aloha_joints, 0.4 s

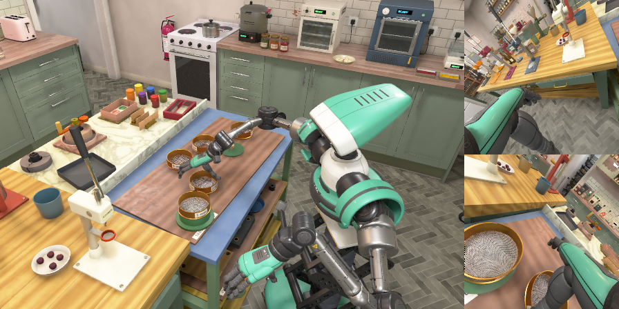R joints 80 64 -69 114 -127 79 -116, 539 -254 122, 0 2 -100, 97 -24 -1, 96, tips 15 -37 106, 21 130 107, 4 130 108, -13 130 104, -30 124 85. L joints 51 68 -2 113 71 -103 22, 459 380 295, 0 0 -100, -100 0 0, 96, tips 15 12 123, 21 -106 124, 4 -106 125, -13 -107 122, -28 -104 102. Torso joints 236. Base. Camera 607 881 1051, -15 -80 -57, -99 17 2
[0.898, 1.181, -0.033, 1.966, 1.243, -1.798, 0.388, 1.00, 0.015, 0.012, 0.123, 0.021, -0.106, 0.124, 0.004, -0.106, 0.125, -0.013, -0.107, 0.122, -0.028, -0.104, 0.102, 1.402, 1.124, -1.211, 1.998, -2.212, 1.382, -2.032, 1.00, 0.015, -0.037, 0.106, 0.021, 0.130, 0.107, 0.004, 0.130, 0.108, -0.013, 0.130, 0.104, -0.030, 0.124, 0.085, 0.236, 0.000, 0.000, 0.000]

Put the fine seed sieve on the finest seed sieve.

[0.899, 1.181, -0.034, 1.965, 1.242, -1.798, 0.386, 1.00, 0.015, 0.012, 0.123, 0.021, -0.106, 0.124, 0.004, -0.106, 0.125, -0.013, -0.107, 0.122, -0.028, -0.104, 0.102, 1.332, 1.340, -1.200, 2.035, -2.171, 1.239, -2.123, 1.00, 0.015, -0.037, 0.106, 0.021, 0.130, 0.107, 0.004, 0.130, 0.108, -0.013, 0.131, 0.104, -0.030, 0.125, 0.084, 0.236, 0.000, 0.000, 0.000]
